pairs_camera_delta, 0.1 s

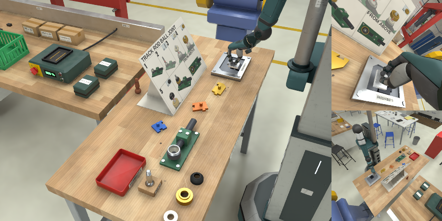R 342 -246 1574, 3 71 71, -72 -47 51, 4, tips 15 36 124, 24 52 125, 6 58 125. Base. Camera 961, -4 -74 -67

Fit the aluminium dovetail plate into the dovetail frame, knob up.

position x=+0 y=+15 z=+10 rotation rx=-0.1 ry=-0.1 rz=+0.1 grip=-4 thumb thumb_x=+0 thumb_y=+8 thumb_z=-2 index index_x=+0 index_y=-1 index_z=+0 middle middle_x=+0 middle_y=-7 middle_z=-3 | base forward=+0 left=+0 turn_left=+0.0
